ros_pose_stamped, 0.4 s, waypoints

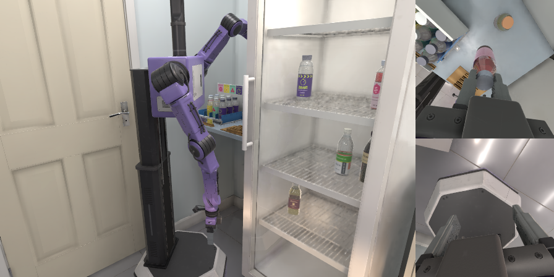R 199 -90 469, 0 0 -100, 0 -100 0, 94. L 381 563 1212, 1 0 -100, 100 -8 1, 29. Base. Camera 395 -1203 1341, -17 94 -30, 98 18 -2
right_pose: {position: {x: 0.1995, y: -0.0897, z: 0.4686}, orientation: {x: 1.000, y: -0.002, z: -0.001, w: 0.001}}
right_gripper: {position: 0.0940}
left_pose: {position: {x: 0.3812, y: 0.5632, z: 1.2119}, orientation: {x: 0.734, y: 0.679, z: 0.004, w: 0.002}}
left_gripper: {position: 0.0292}
base: {forward: 0.0000, left: 0.0000, turn_left: 0.000}

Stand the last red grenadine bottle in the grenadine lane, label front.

right_pose: {position: {x: 0.1993, y: -0.0899, z: 0.4686}, orientation: {x: 1.000, y: -0.002, z: -0.001, w: 0.000}}
left_pose: {position: {x: 0.2204, y: 0.5820, z: 1.2225}, orientation: {x: 0.826, y: 0.564, z: -0.001, w: -0.001}}
left_gripper: {position: 0.0199}
